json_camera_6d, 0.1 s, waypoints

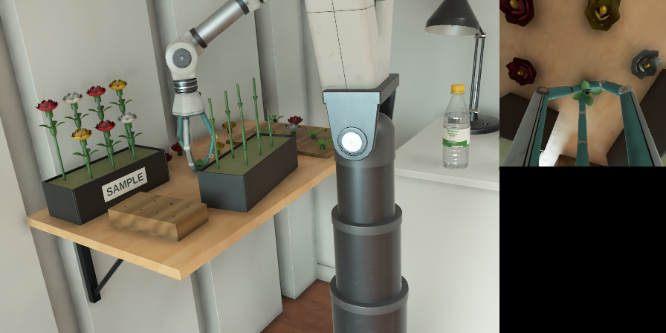R -139 0 1436, 10 93 34, 76 15 -63, 7, tips 0 -4 199, 12 6 199, -11 5 200. Base. Camera 498, -10 -93 -35
{"arm": {"position": [-0.139, 0.000, 1.436], "rotation": [0.640, -0.323, 0.697, 0.762, 0.151, -0.629], "gripper": 0.007, "thumb": [0.000, -0.004, 0.199], "index": [0.012, 0.006, 0.199], "middle": [-0.011, 0.005, 0.200]}, "base": [0.000, 0.000, 0.000]}

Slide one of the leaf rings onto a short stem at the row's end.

{"arm": {"position": [-0.138, 0.000, 1.435], "rotation": [0.640, -0.323, 0.697, 0.762, 0.151, -0.629], "gripper": 0.000, "thumb": [0.000, -0.003, 0.198], "index": [0.007, 0.005, 0.198], "middle": [-0.006, 0.004, 0.198]}, "base": [0.000, 0.000, 0.000]}
